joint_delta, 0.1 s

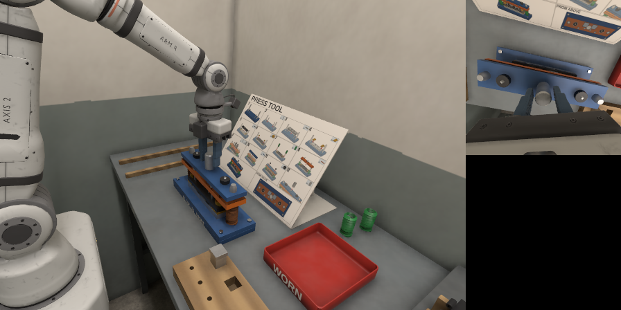R joints -6 8 115 0 57 168, 481 46 158, 1 0 -100, 31 -95 0, 38. Torso joints 410. Base. Camera 187 -529 490, 48 76 -44, 85 -52 4

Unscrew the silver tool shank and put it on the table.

R500500500500500500462 B500500500
